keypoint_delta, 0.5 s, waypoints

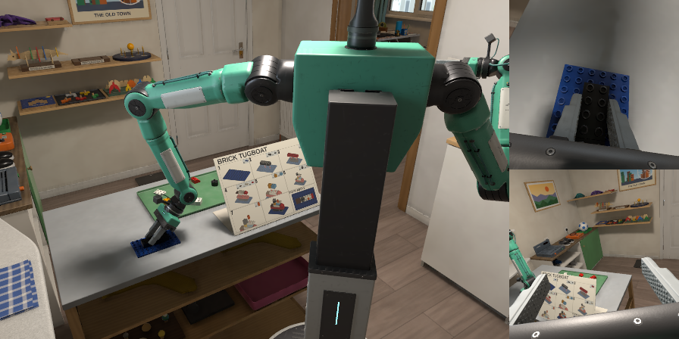R 620 306 1349, -86 7 50, 50 2 86, 110. L -388 871 1149, -62 69 -37, -52 0 85, 30. Base. Camera 1700, -1 46 89, 100 1 0

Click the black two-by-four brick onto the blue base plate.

R495498501500501500500500500 L501500501492500512507500486 B500500500
